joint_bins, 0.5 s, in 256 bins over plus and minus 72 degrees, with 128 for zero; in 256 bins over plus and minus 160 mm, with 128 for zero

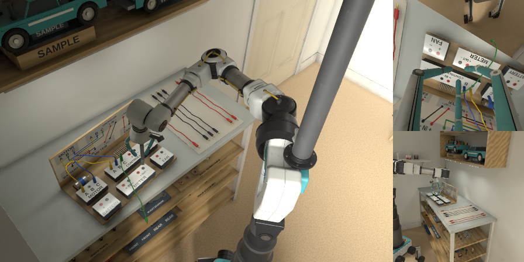R joints 79 55 -91 122 71 -88 16, 516 -241 928, 8 -10 -99, 61 79 -3, 36, tips 0 -24 200, 21 12 200, -21 12 200. Torso joints 416. Base. Camera 180 654 2107, 9 -67 -73, -98 -17 4

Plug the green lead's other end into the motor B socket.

122 117 127 146 119 113 191 51 128 128 128 128 128 128 128 128 128 128 128 128 128
